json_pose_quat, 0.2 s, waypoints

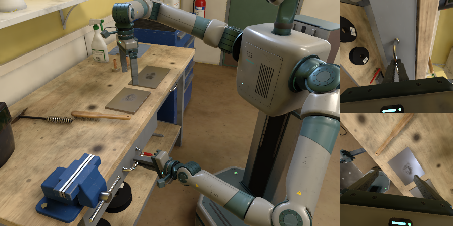R 548 -324 321, 0 0 -100, 0 -100 0, 128. L 619 -87 49, 46 -83 -31, 22 -23 95, 11. Camera 834 642 805, -37 -74 -57, -90 45 0
{"right": {"position": [0.548, -0.324, 0.321], "rotation": [0.001, -1.000, 0.000, 0.002], "gripper": 0.128}, "left": {"position": [0.619, -0.087, 0.049], "rotation": [0.576, 0.774, 0.232, 0.123], "gripper": 0.011}}

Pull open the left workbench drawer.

{"right": {"position": [0.546, -0.322, 0.322], "rotation": [0.001, -1.000, 0.000, 0.001]}, "left": {"position": [0.574, -0.043, 0.052], "rotation": [0.580, 0.772, 0.232, 0.120], "gripper": 0.000}}
